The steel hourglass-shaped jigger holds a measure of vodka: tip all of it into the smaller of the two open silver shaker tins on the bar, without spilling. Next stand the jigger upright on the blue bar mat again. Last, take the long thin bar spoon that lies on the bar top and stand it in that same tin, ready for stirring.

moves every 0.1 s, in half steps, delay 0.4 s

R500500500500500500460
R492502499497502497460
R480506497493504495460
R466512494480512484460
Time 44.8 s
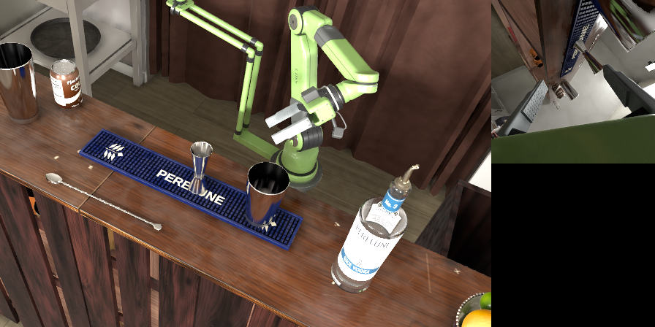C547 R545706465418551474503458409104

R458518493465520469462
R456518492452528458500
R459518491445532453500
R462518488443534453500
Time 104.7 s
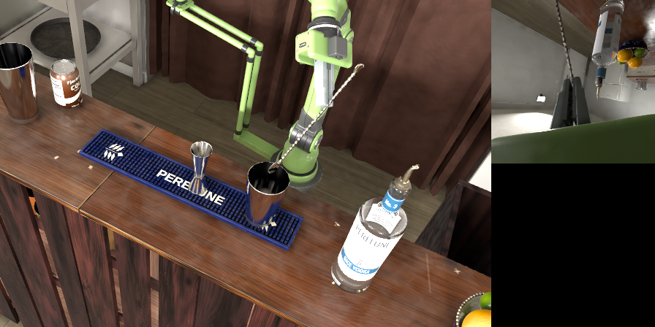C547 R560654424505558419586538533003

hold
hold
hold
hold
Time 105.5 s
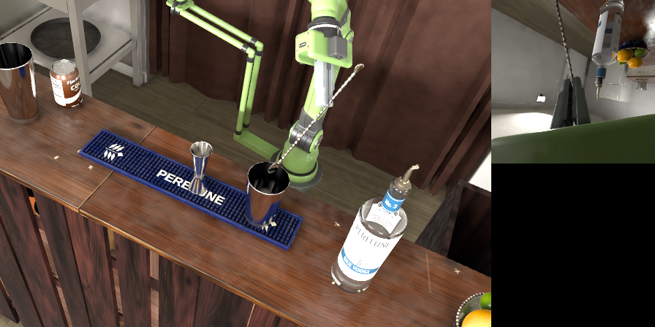C547 R560654424505558419586538533003

hold
hold
hold
hold
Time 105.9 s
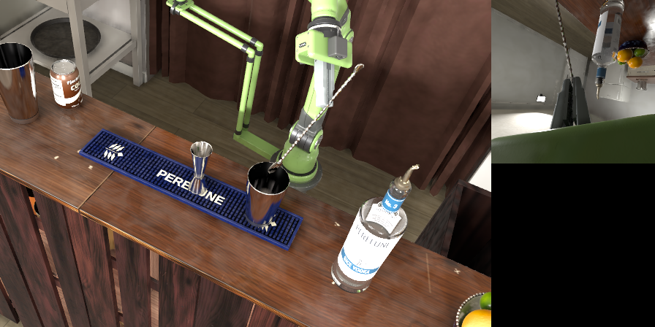C547 R560654424505558419586538533003

hold
hold
hold
hold
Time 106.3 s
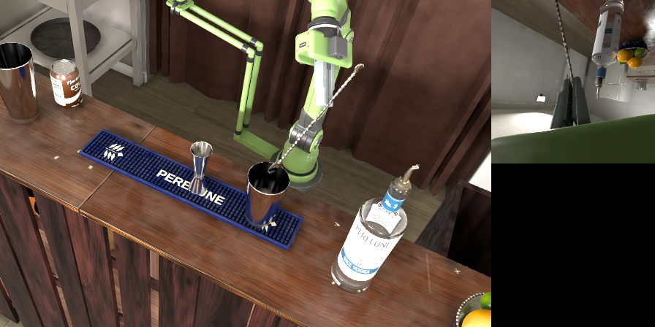C547 R560654424505558419586538533003

hold
hold
hold
hold
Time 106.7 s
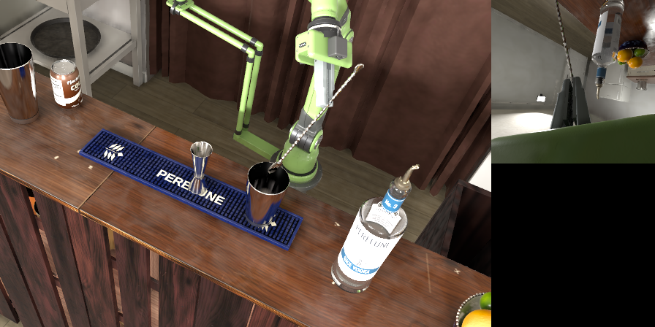C547 R560654424505558419586538533003

hold
hold
hold
hold
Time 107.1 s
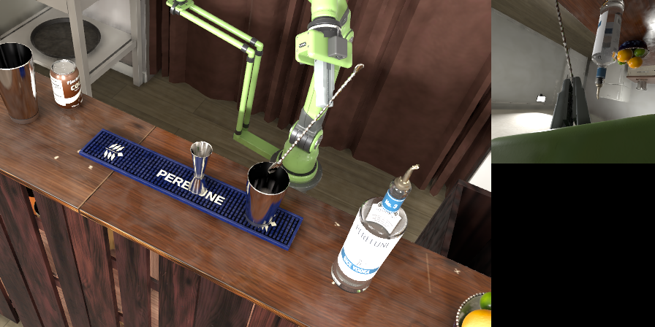C547 R560654424505558419586538533003

hold
hold
hold
hold
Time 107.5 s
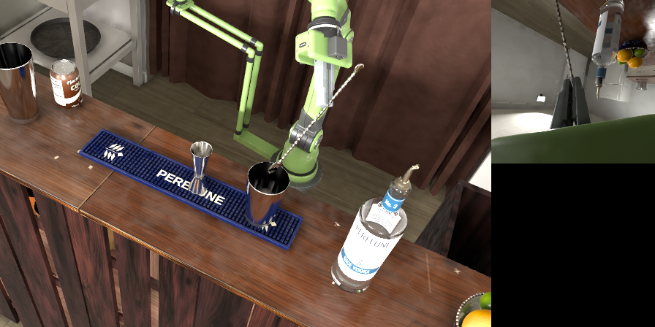C547 R560654424505558419586538533003

hold
hold
hold
hold
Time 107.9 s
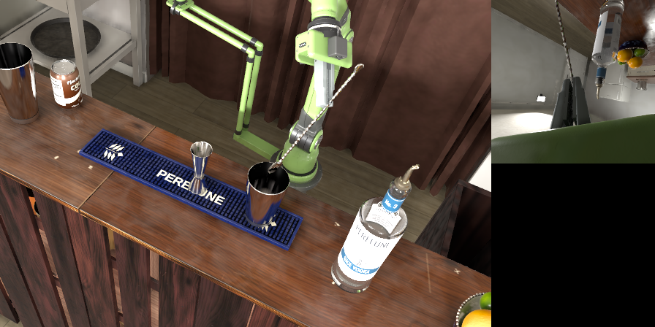C547 R560654424505558419586538533003

hold
hold
hold
hold
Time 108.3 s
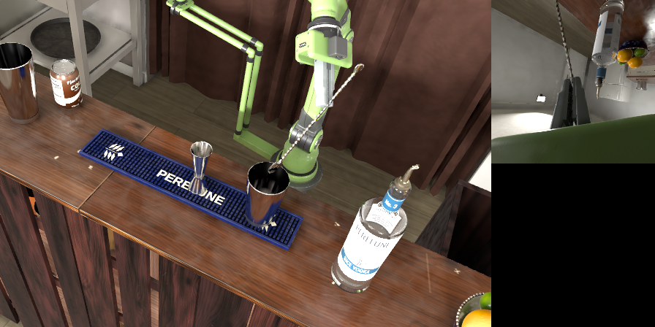C547 R560654424505558419586538533003

hold
hold
hold
hold
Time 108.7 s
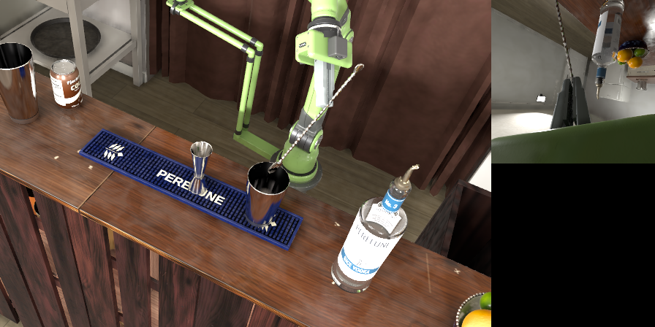C547 R560654424505558419586538533003

hold
hold
hold
R498514499
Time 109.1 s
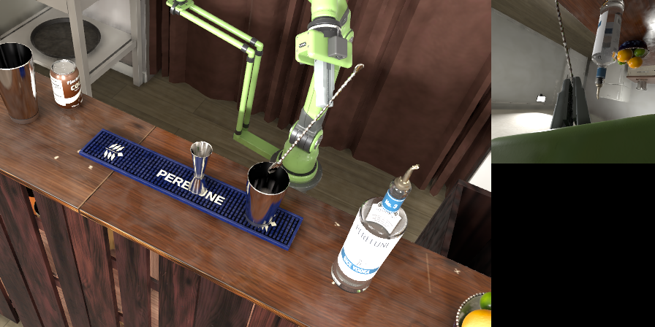C547 R560654424505558419586538533003

R494532498
R490558498
R488576498
R487588499
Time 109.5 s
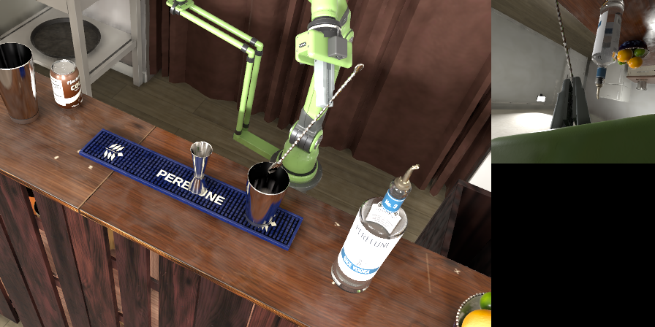C547 R560654424505558419586538533003

R485592499
R485592499
R485590499
R490578498
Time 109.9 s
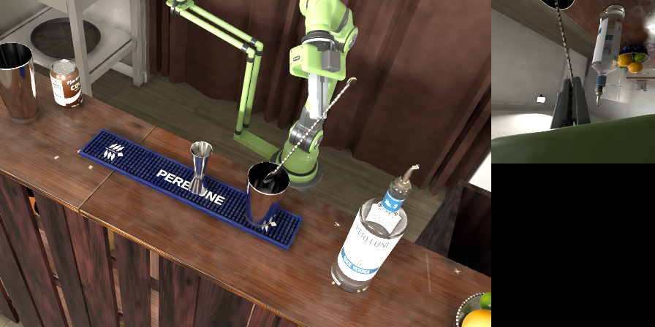C547 R558665424505558418586538533003

R492562499
R494538500
R496522500
hold
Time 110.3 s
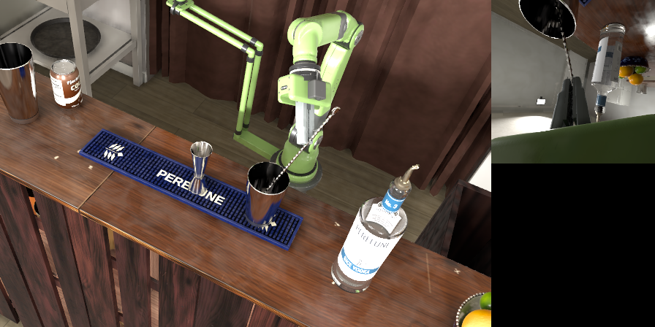C547 R555683424505558418586538533003

R500504500
hold
hold
hold
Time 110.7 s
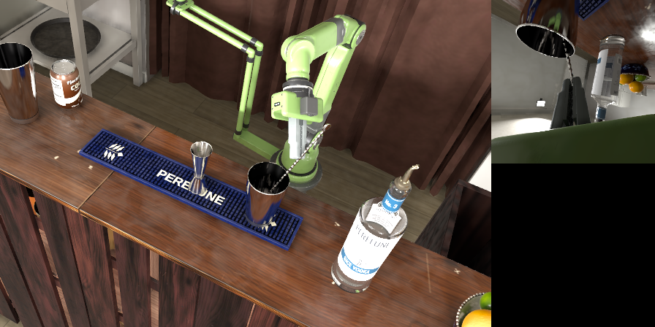C547 R554690423505558419586538533003

hold
hold
hold
R500502500
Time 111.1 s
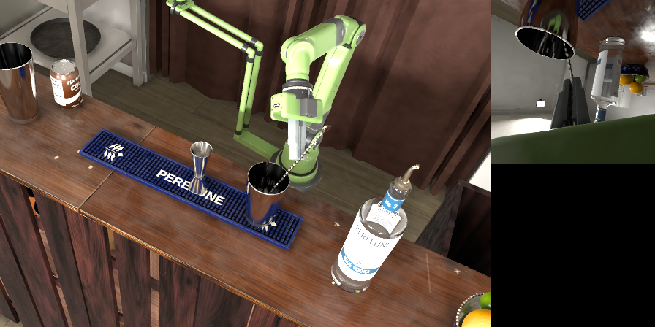C547 R554690423505558419586538533003

R500506500
R500508500
R500508500
R500500500
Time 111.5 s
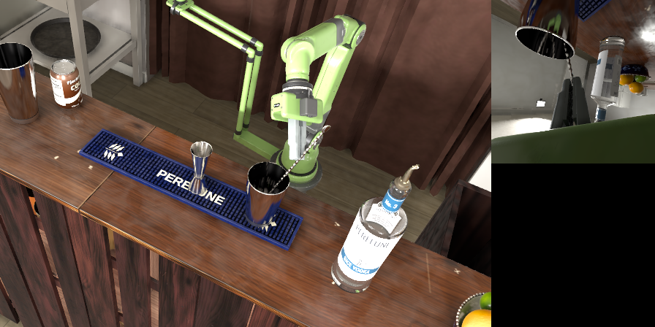C547 R554690423505558419586538533003

hold
hold
hold
hold
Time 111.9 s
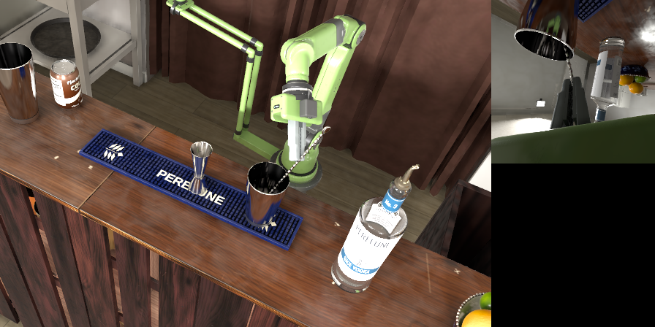C547 R554691423505558418586538533003

hold
R500500500500500500528
hold
hold
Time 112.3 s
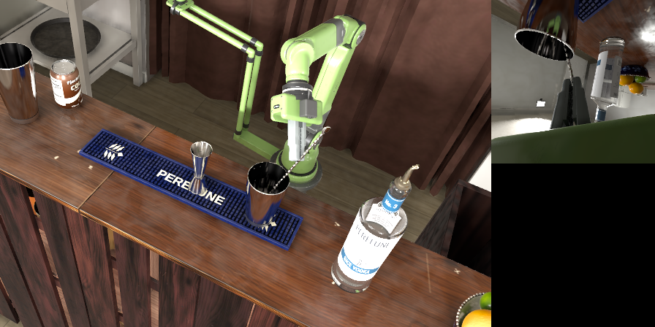C547 R554691423505558419586538533003

hold
hold
hold
hold
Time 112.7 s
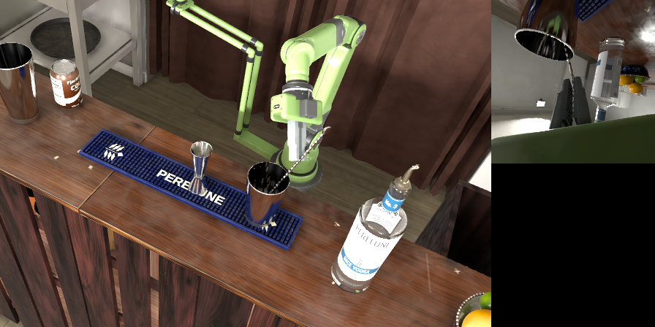C547 R554691423505558419586538533016

R498492510
R497480525500500500540
R496452544500500500540
R496422554500500500540
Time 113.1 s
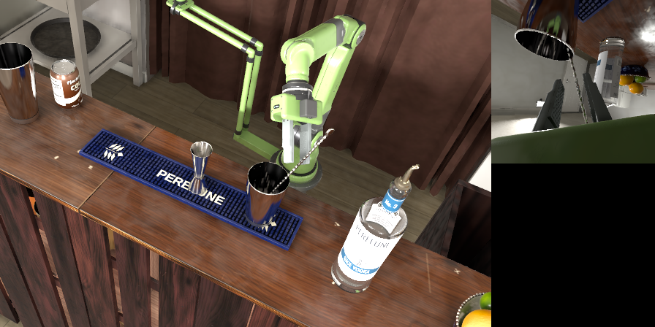C547 R554691423505558419586538533034

R496400556500500500540
R497396548500500500540
R498414533500500500535
R500438522
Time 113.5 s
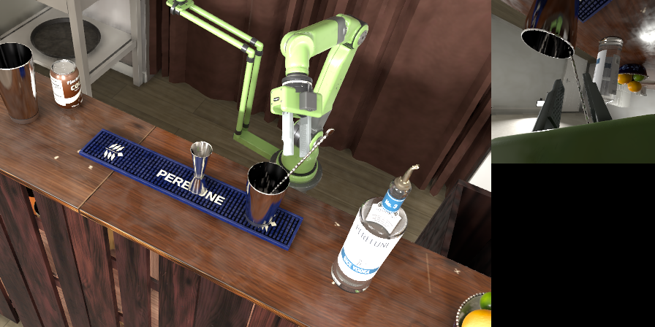C547 R554685429505558419586538533037

R500466511
hold
hold
hold
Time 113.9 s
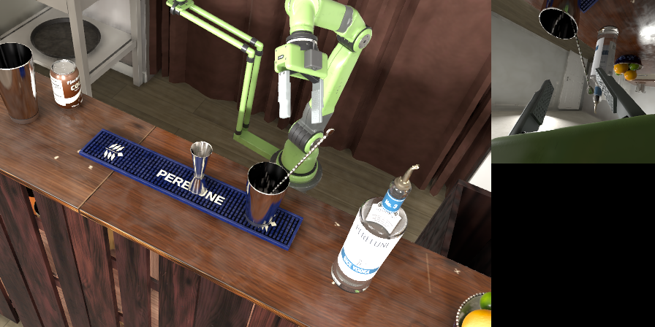C547 R553667438505558419586538533090

hold
hold
hold
hold
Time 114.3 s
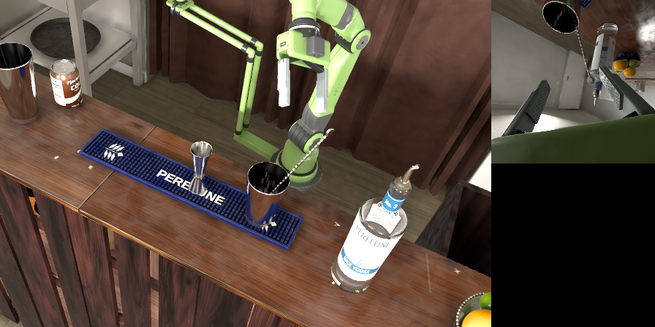C547 R553664439505558419586538533090

hold
hold
hold
hold
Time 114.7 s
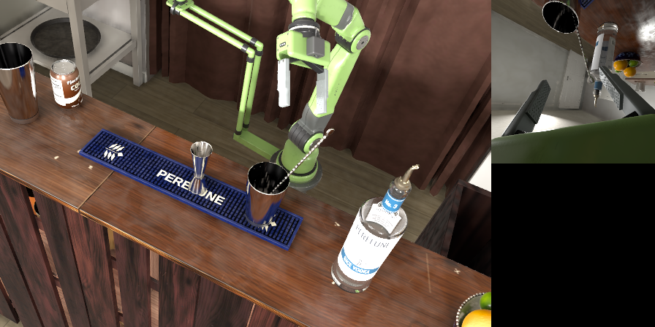C547 R553664439505558419586538533090

hold
hold
hold
hold
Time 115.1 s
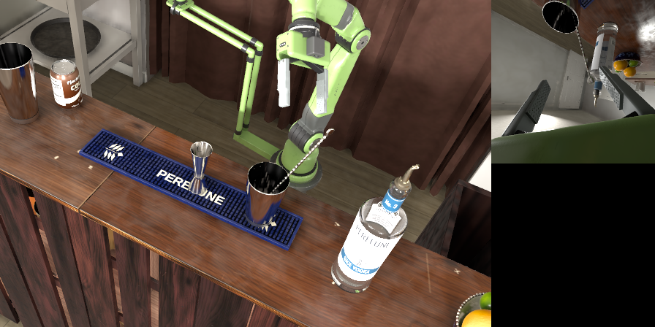C547 R553664439505558419586538533090

hold
hold
hold
hold
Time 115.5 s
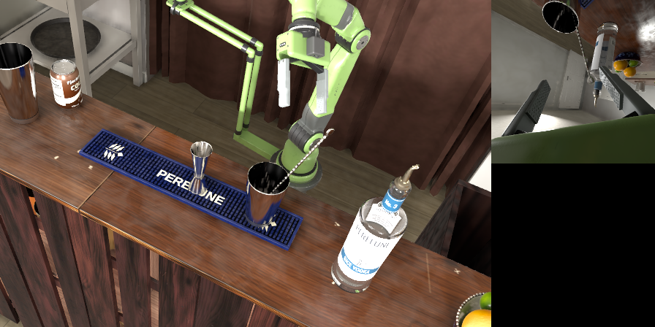C547 R553664439505558419586538533090

hold
hold
hold
hold
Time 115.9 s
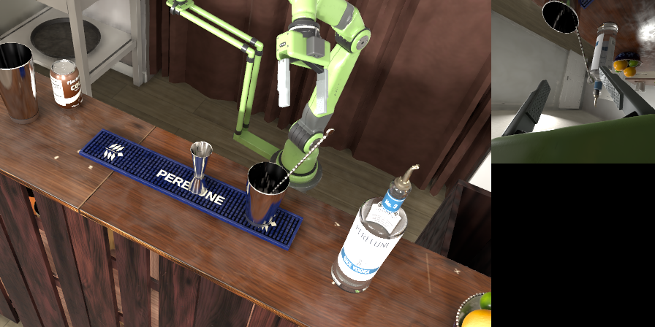C547 R553664439505558419586538533090

hold
hold
hold
hold
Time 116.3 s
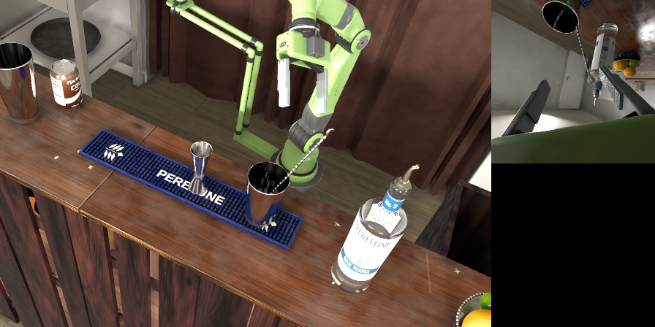C547 R553664439505558419586538533090

hold
hold
hold
hold
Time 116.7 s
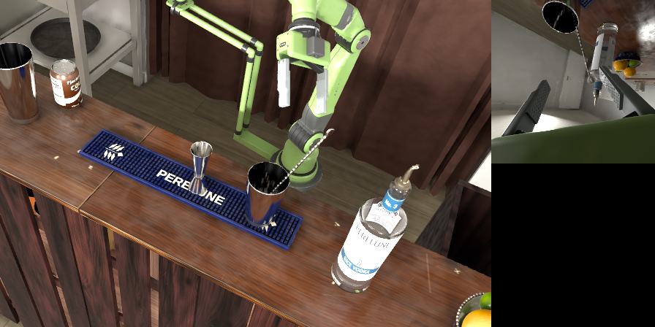C547 R553664439505558419586538533090

hold
hold
hold
hold
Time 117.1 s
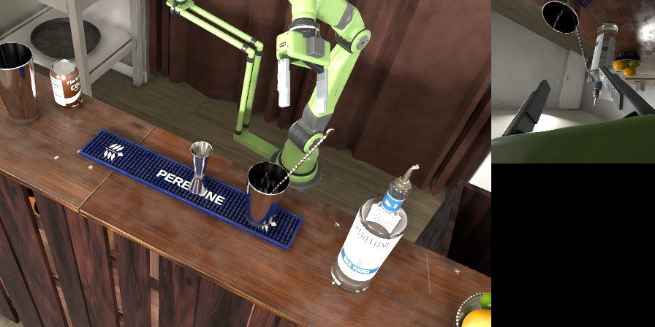C547 R553664439505558419586538533090

hold
hold
hold
hold
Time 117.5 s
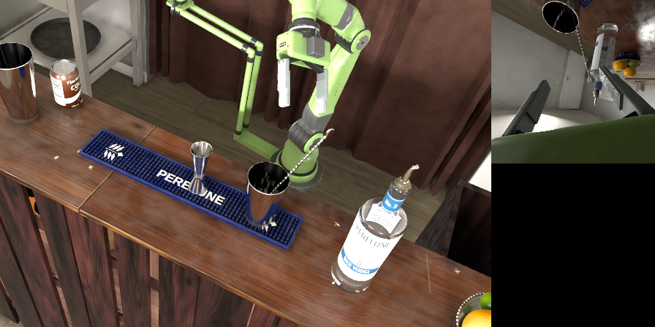C547 R553664439505558419586538533090

hold
hold
hold
hold
